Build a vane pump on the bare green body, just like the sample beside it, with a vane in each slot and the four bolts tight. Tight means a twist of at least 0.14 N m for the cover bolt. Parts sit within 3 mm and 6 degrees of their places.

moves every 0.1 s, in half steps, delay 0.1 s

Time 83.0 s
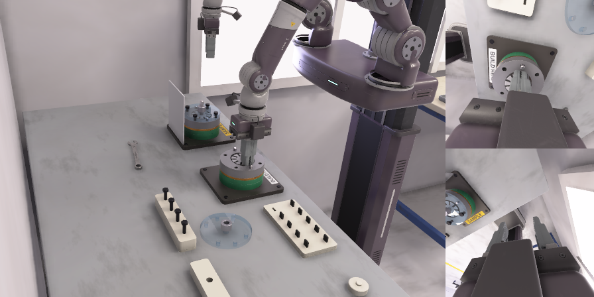C528 R495619650500600500492500600056e540509642 L526649514500600500409500459003e561533527

hold
L502498500500500500511
hold
hold
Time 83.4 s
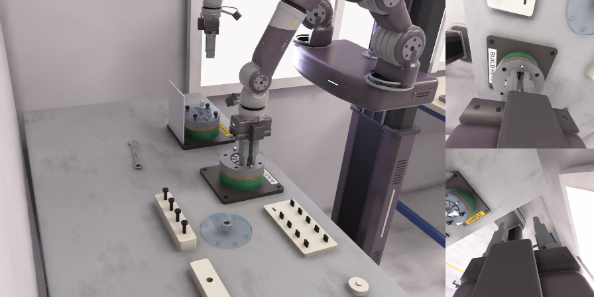C528 R495619650500600500492500600056e540509642 L526650514500600500409500459014e561533527

hold
L504494499
L508476497
L516462489
L543468465
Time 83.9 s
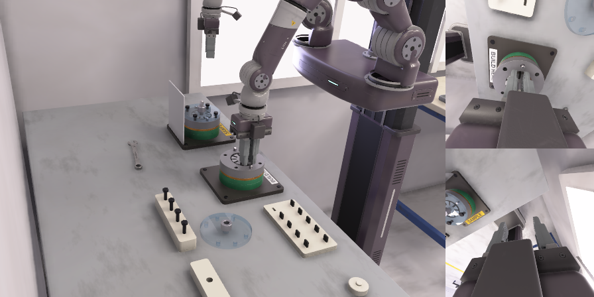C528 R495619649500600500492500600056e540509642 L526648514500600500409500459014e562532527

L573486439
L591510426
L597530423
L588546429
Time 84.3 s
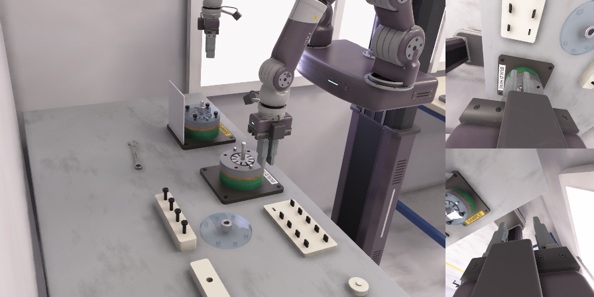C528 R495619650500600500492500600056e540509642 L539644503500600500409500459014e570527520

L574556443
L549556464
L524546484
L508526497
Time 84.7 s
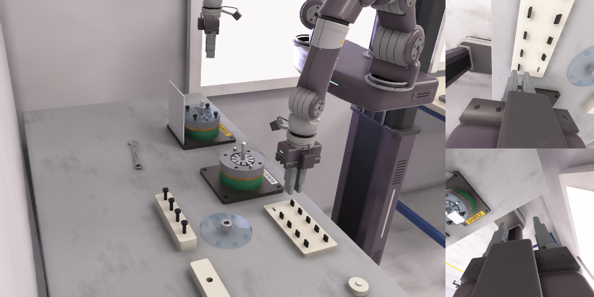C528 R495619649500600500492500600056e540509642 L554656490500600501409500459014e574534508

hold
hold
hold
L502510500500498500500
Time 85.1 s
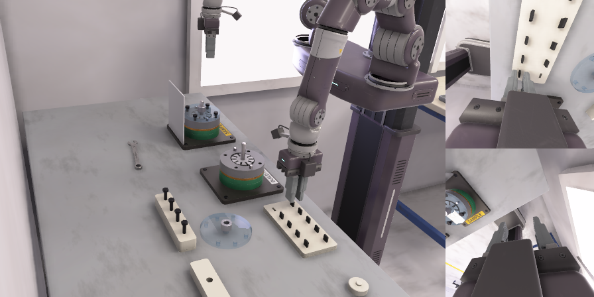C528 R495619649500600500492500600056e540509642 L554659490500600500409500459014e574537507

L502520500
L502516500
hold
hold
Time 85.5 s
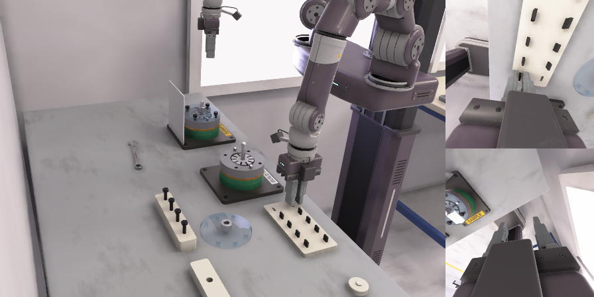C528 R495619649500600500492500600056e540509642 L554662490500600500409500458014e573539506

L502498500500500500486
hold
hold
hold
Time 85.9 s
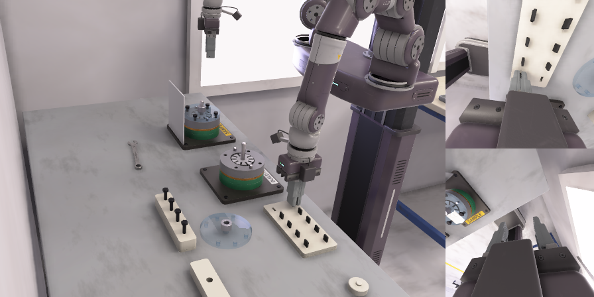C528 R495619649500600500492500600056e540509642 L554662490500600500409500458003e573539506

L502498502
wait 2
L502480500
L500460502
L491442510
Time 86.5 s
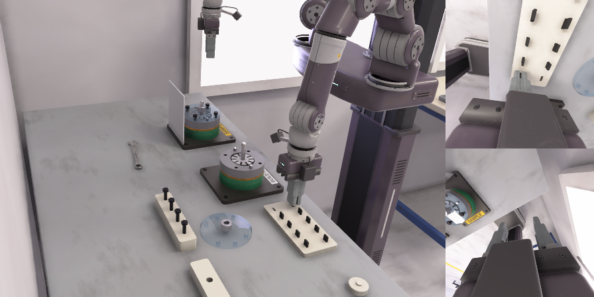C528 R495619649500600500492500600056e540509642 L554661490500600500409500458003e573538506

L482432523500496500500
L460434543500474500500
L441444562502452500500
L429460575502442500500
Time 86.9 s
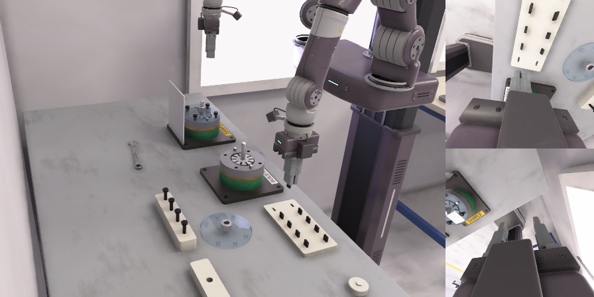C528 R495619649500600500492500600056e540509642 L550647495500600499413500451003e575528514

L426472577502442502500
L433484572502446502500
L441492562502454502500
L460506543502472502500
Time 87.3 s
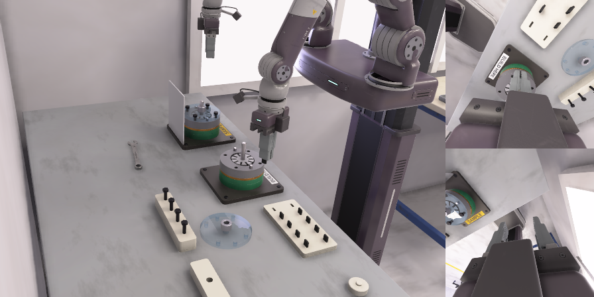C528 R495619650500600500492500600056e540509642 L535641510501600499440500420003e569525526

L478516524
L491514510
hold
hold
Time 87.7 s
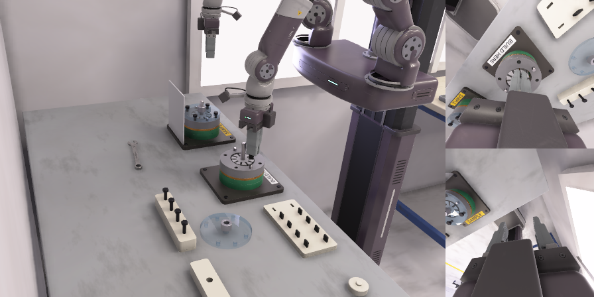C528 R495619650500600500492500600056e540509642 L529643517501600500450500413003e565528529

hold
L502500500
L502506500
L502510500
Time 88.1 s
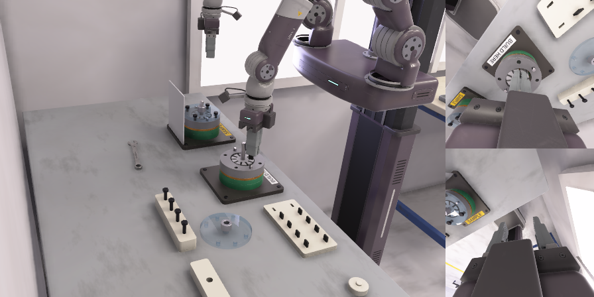C528 R495619650500600500492500600056e540509642 L529644517500600500450500413003e565528529

L502510500
L502508500
L502510500
L502510500
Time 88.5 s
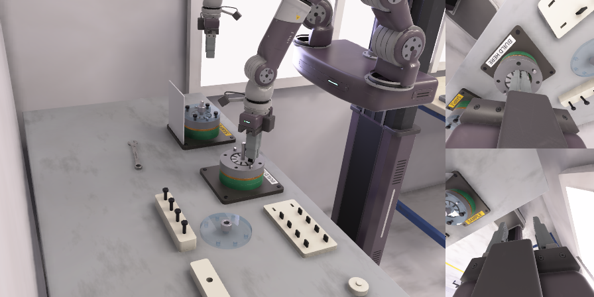C528 R495619650500600500492500600056e540509642 L529646517500600500450501413003e564529529

L502510500
L500510500
L500508500
L502506500
